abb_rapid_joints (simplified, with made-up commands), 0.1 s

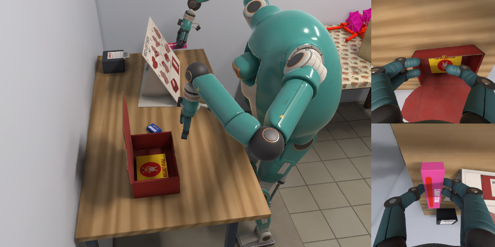R joints 70 118 -101 98 125 -30 -118, 334 -634 78, 37 1 -93, -5 100 -1, 31, tips 0 -24 145, 12 24 146, -12 24 146. L joints 60 65 -34 124 79 -98 -37, 423 218 158, 17 -8 -98, 19 98 -5, 45, tips 0 32 129, 12 -30 131, -12 -31 130. Torso joints 467. Base. Camera 547 1129 915, -11 -78 -62, -99 14 0
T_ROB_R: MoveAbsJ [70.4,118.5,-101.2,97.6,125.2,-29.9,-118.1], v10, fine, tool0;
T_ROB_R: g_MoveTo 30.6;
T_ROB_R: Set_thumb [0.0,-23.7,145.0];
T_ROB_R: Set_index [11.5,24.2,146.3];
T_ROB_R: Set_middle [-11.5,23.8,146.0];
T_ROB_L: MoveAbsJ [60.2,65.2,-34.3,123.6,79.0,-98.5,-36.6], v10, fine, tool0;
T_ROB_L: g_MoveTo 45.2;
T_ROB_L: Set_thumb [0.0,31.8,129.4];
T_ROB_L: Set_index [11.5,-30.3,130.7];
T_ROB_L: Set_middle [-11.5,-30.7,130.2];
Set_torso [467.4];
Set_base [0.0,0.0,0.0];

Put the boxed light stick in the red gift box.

T_ROB_R: MoveAbsJ [75.3,126.1,-98.1,101.3,121.4,-40.1,-115.1], v400, fine, tool0;
T_ROB_R: g_MoveTo 15.7;
T_ROB_R: Set_thumb [0.0,-12.4,141.5];
T_ROB_R: Set_index [11.5,13.0,143.5];
T_ROB_R: Set_middle [-11.5,14.5,143.2];
T_ROB_L: MoveAbsJ [60.3,65.2,-34.2,123.6,79.0,-98.6,-36.6], v10, fine, tool0;
T_ROB_L: g_MoveTo 44.9;
T_ROB_L: Set_thumb [0.0,31.7,129.4];
T_ROB_L: Set_index [11.5,-30.2,130.8];
T_ROB_L: Set_middle [-11.5,-30.8,130.2];
Set_base [0.0,0.1,0.0];
